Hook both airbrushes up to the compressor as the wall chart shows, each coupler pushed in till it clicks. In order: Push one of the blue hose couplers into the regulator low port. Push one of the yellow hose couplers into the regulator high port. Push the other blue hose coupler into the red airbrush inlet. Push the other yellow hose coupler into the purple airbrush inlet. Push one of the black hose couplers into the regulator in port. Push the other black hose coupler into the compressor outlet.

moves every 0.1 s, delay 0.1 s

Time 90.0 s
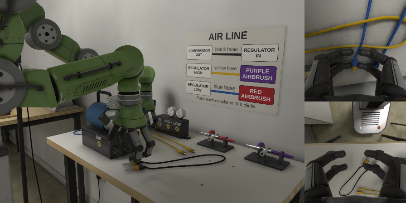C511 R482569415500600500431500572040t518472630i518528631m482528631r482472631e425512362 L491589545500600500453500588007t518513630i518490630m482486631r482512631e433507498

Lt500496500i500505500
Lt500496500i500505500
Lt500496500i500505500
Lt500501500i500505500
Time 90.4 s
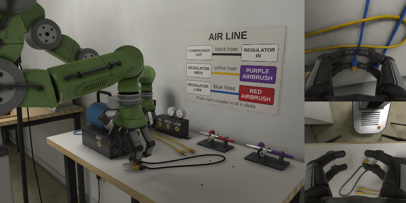C511 R482569415500600500431500572040t518472630i518528631m482528631r482472631e425512362 L491589544500600500453500588000t518510631i518494631m482485630r482513630e433507498

Lt500500499i500501499m500501500r500499500
Lt500493495i500511492m500511494r500489494
Lt500485490i500519484m500520487r500480487
L499500500t500481487i500525478m500525482r500475481
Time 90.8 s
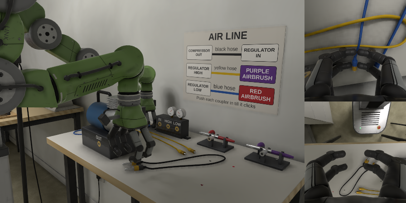C511 R482569415500600500431500572040t518472630i518528631m482528631r482472631e426512362 L491589544500600500453500588000t518511630i518495631m482486630r482512630e433507498

L499497500r500476482
L499492499m500524484
L499485499i500526478
L499480499r500476483
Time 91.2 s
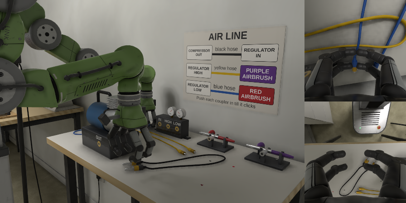C511 R482569415500600500431500572040t518472630i518528631m482528631r482472631e425512362 L491587544500600500453500588000t518509630i518495630m482488628r482510629e432507497

L499479500
L500482500i500527478
L500487500
hold
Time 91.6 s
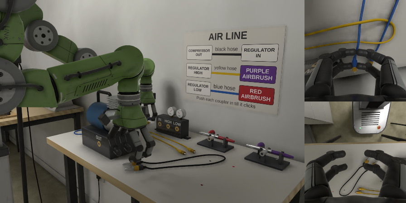C511 R482569415500600500431500572040t518472630i518528631m482528631r482472631e425512362 L491579545500600500453500588000t519509630i518495631m482488628r482510629e431506497

Lt500482487
Li500527477m500525484
hold
hold
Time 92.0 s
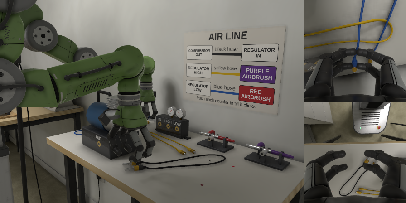C511 R482569415500600500431500572040t518472630i518528631m482528631r482472631e425512362 L491578545500600500453500588000t519509631i518495631m482488629r482510629e431506497

hold
L499491494500498500500r500475482
L498482487501496500500m500525483e494505490
L499475477501494501500e493506485
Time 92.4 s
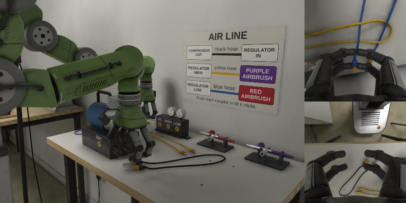C511 R482569415500600500431500572040t518472630i518528631m482528631r482472631e425512362 L491576543500600500451500587000t519509631i518495631m482488629r482510629e430507495

L502472468501492502500
L508476460501491502500
L515485454501492502500
L521497452500493502500
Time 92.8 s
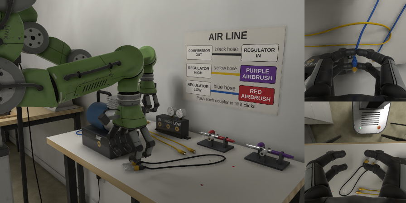C511 R482569415500600500431500572040t518472630i518528631m482528631r482472631e425512362 L492566531498600502442497582000t519509631i518495631m482488629r482510629e428508488

L524508454499494502500
L525517456498496500500
L524522459498497499500
L521524465498497499500
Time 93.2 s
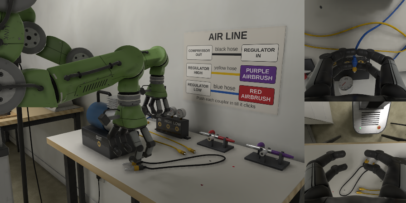C511 R482569415500600500431500572040t518472630i518528631m482528631r482472631e426512362 L502569511496600502435496576000t519509631i518495631m482488629r482510629e433507481

L520522472498498498500
L517517484498499497500
L513511494
L506505499
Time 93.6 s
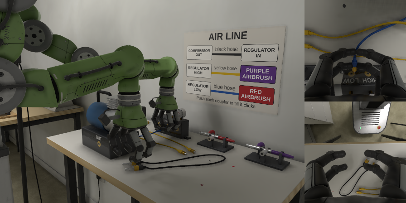C511 R482569415500600500431500572040t518472630i518528631m482528631r482472631e426512362 L512579498497600499433499574000t519509631i518495631m482488629r482510629e441506478

L501501500
hold
hold
hold
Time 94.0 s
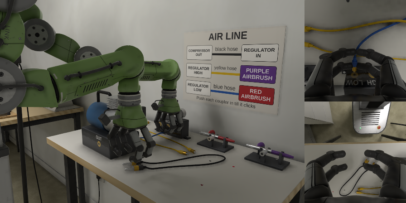C511 R482569415500600500431500572040t518472630i518528631m482528631r482472631e425512362 L513580498498600499433500574000t519509631i518495631m482488629r482510629e441506478

hold
L499500501
hold
hold
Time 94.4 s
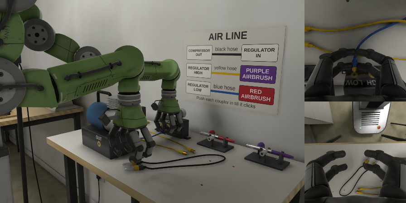C511 R482569415500600500431500572040t518472630i518528631m482528631r482472631e426512362 L513580499498600499433500574000t519509631i518495631m482488629r482510629e441506478

hold
L501497501500498500500
L503496503500497500500
L503498503
L502501502
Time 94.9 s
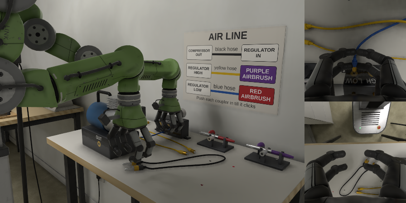C511 R482569415500600500431500572040t518472630i518528631m482528631r482472631e426512362 L514579499498600499431500572000t519509631i518495631m482488629r482510629e442504479

L501502502
L501501502500500499500
L502500503
L503499504
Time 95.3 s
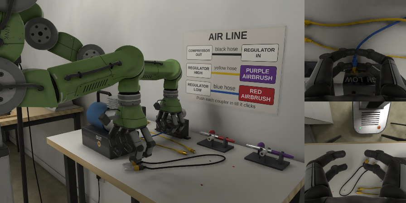C511 R482569415500600500431500572040t518472630i518528631m482528631r482472631e425512362 L515581500499600499431500572000t519509631i518495631m482488629r482510629e444504480

L504498505
L505496507
L507496508
L508497509
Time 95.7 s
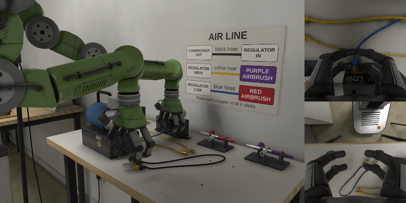C511 R482569415500600500431500572040t518472630i518528631m482528631r482472631e425512362 L516581501498600499431500573000t519509631i518495631m482488629r482509629e446502481

L507497508500499499500
Lt500481486
hold
hold
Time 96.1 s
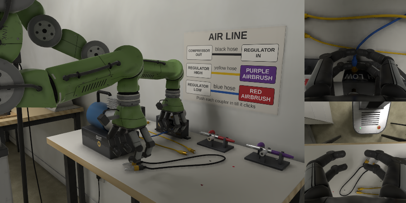C511 R481569415500600500431500572040t518472630i518528631m482528631r482472631e425512362 L517581502498600498431500572000t519509631i518495631m482488629r482509629e447501481

hold
L501498502i500528476
L498498500i500527476r500476482
L498499499t500487490i500519484m500519488r500483488
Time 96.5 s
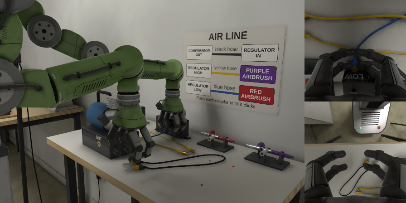C511 R482569415500600500431500572040t518472630i518528631m482528631r482472631e426512362 L517581502499600499431500572000t519509631i518495632m482488629r482509629e446502481

Lt500499496i500502494m500506496r500497496
Lt500508500i500489499m500496501r500507501
Lt500509500i500486499m500495501r500508501
Lt500509501i500486501m500494501r500508501
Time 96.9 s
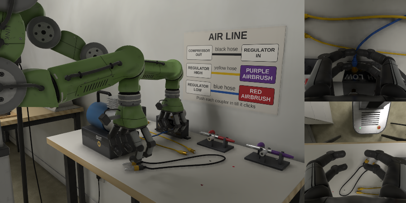C511 R482569415500600500431500572040t518472630i518528631m482528631r482472631e426512362 L517580502499600499431500572007t519513630i518491629m482485630r482513629e445502481

Lt500503501i500494501m500496501r500504501
Lm500499500
Lt500499500i500501500
Li500501500m500501500
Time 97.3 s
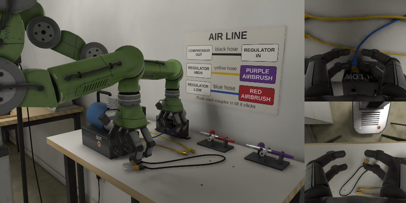C511 R482569415500600500431500572040t518472630i518528631m482528631r482472631e426512362 L517581502499600498431500572021t519518631i518481631m482481631r482518631e445502481

Lr500499500
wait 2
R503500505500504500500 L498489500
R507500511499508499500 L496479500500502500500
R511500518499514499500 L489475502499506499500
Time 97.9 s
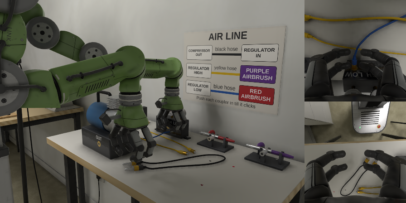C511 R483569417501600500435501576040t518472630i518528631m482528631r482472631e428513364 L517576502499600499432500573020t519518630i518482630m482482631r482518631e444502480

R516500523499519499500 L480475505498510499500
R520500529499524499500 L473478516497513498500
R523501533498528499500 L468482528496516497500
R526501536498529499500 L466488535495514498500
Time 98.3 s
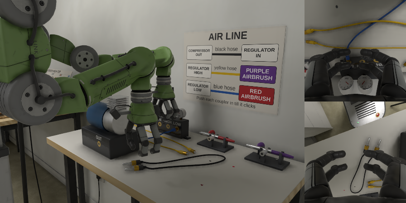C511 R493570429501600497466503594040t518472630i518528631m482528631r482472631e442520374 L506566508503600495447506584020t519518630i518482630m482482631r482517631e433506482

R527501536498529500500 L465494538496511499500
R527501535498530500500 L462497535497508500500
R526501534498530499500 L458499529499505500500e478509507
R526501534499530499500e517504521 L455500522e474513500
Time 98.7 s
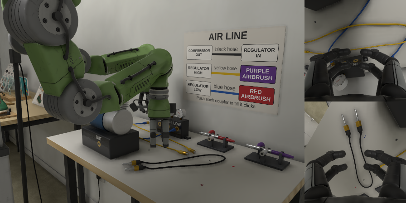C511 R505571445499600493511507599040t518472630i518528631m482528631r482472631e457524392 L490565524503599490458511590020t519518630i518482630m482482631r482518631e424508487

R526502534499530500500e531502538 L452500516502501501500t500503500i500497500m500497500r500503500e486507499
R527502534498529501500e520502524 L450499512503500502500t500509500i500491500m500491500r500509500e471510490
R527503534499529501500 L449501507504498502500t500509500i500491500m500491500r500510500
R528504534499529501500 L449500503505497503500i500493500m500493500
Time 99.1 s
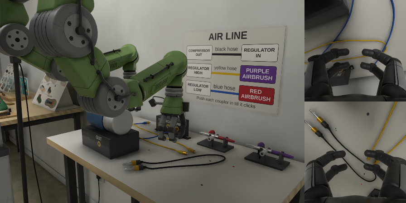C511 R517573460495599492554510584040t518472630i518528631m482528631r482472631e471523408 L469565530503600494458506590034t519525631i518475631m482476631r482524631e410514483

R526505533499528501500 L449501499505497504500
R522505528500525500500 L450501494506497504500
R518504522500520500500 L450500489506496504500
R512503515501514500500 L451500484506496504500
